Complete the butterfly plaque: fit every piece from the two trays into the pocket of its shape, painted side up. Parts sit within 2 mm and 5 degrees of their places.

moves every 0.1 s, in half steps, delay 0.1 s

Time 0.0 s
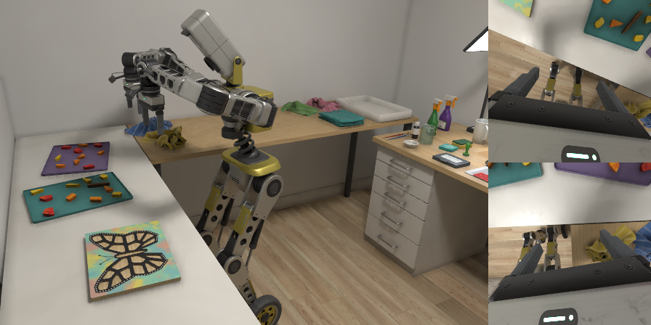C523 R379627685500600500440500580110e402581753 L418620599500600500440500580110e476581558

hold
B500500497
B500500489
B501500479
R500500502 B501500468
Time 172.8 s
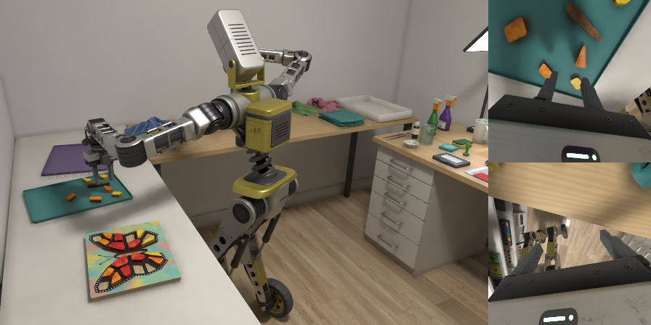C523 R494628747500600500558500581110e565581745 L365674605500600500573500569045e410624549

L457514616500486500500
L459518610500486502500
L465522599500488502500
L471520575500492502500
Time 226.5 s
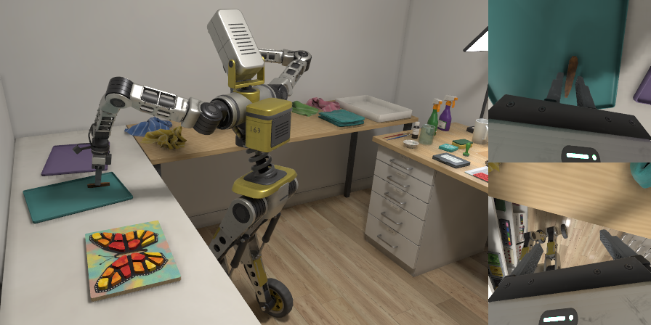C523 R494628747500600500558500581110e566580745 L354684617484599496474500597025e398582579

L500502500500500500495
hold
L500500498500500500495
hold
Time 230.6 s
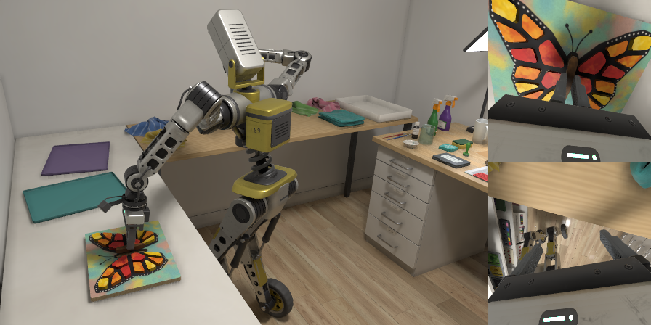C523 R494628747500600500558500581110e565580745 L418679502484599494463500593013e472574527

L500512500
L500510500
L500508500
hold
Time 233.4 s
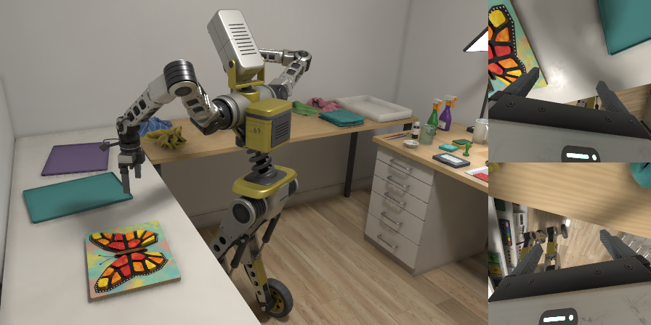C523 R494627747500600500558500581110e565580745 L405660571498600499510501600110e452561537

L501502559500510496500
L501500530502506498500
L499500512
hold
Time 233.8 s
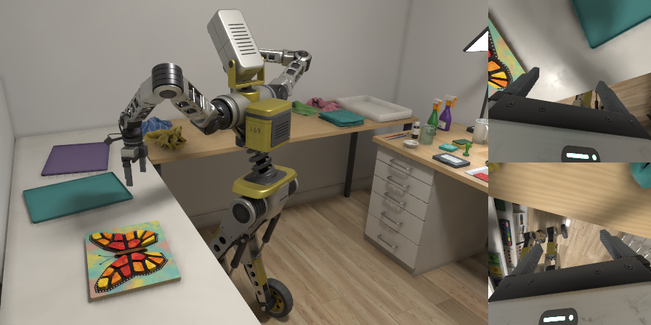C523 R494628747500600500558500581110e565580745 L405660579500600500515500599110e446563538

L500500500500500500500
hold
hold
hold
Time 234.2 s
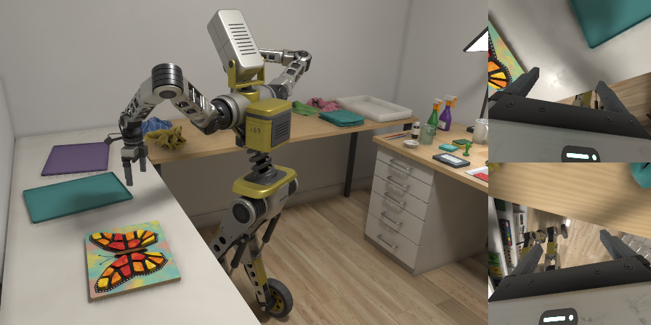C523 R494628747500600500558500581110e565580745 L405660580500600500515500599110e446563538

hold
hold
hold
hold
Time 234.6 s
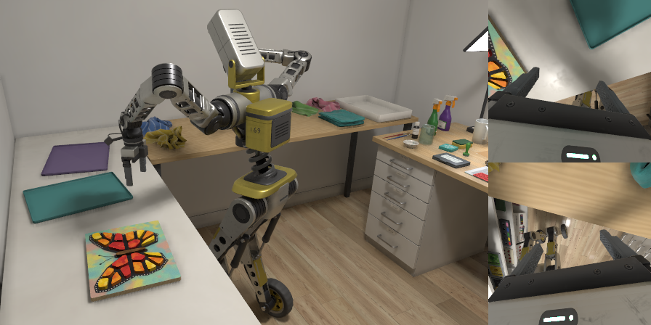C523 R494628747500600500558500581110e565580745 L405660580500600500515500599110e446563538

done
